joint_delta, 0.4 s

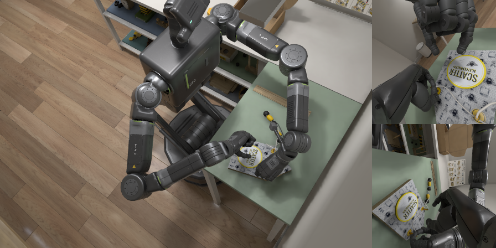R joints 58 54 -50 125 92 -59 -71, 416 -97 120, 55 28 -79, -45 89 0, 22, tips 15 21 124, 15 73 125, 6 43 74, -10 40 66, -21 39 60. L joints 93 3 -100 59 126 -59 -64, 505 -111 41, 1 0 -100, 30 95 0, 0, tips 18 -39 106, 19 -51 107, 7 -45 63, -10 -43 56, -22 -42 51. Torso joints 232. Base. Camera 674 -471 1283, -40 23 -89, 73 66 -16

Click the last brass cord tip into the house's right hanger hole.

R501501500502500500502501t500499500i500499500m500500500r500500499l500500500 L507502504507498496509503t500506501i499490501m500501506r500503509l501502507 B500500500
